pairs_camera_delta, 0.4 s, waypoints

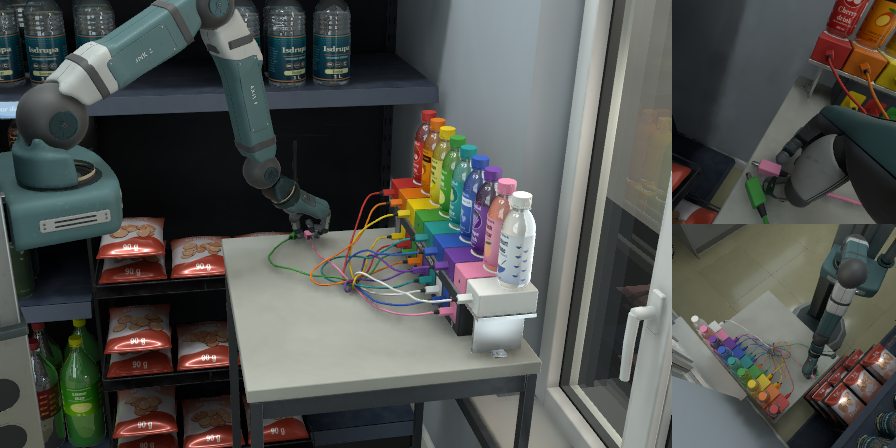R -60 21 1833, -10 69 72, 99 -1 15, 10, tips 15 29 124, 15 64 126, 7 43 74. Base. Camera 752, 1 -92 -39

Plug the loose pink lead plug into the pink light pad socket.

position x=+0 y=+1 z=+0 rotation rx=+0.0 ry=-0.1 rz=+0.0 grip=-7 thumb thumb_x=+0 thumb_y=+4 thumb_z=+1 index index_x=+0 index_y=-6 index_z=+0 middle middle_x=+0 middle_y=+0 middle_z=+0 | base forward=+0 left=+0 turn_left=+0.0
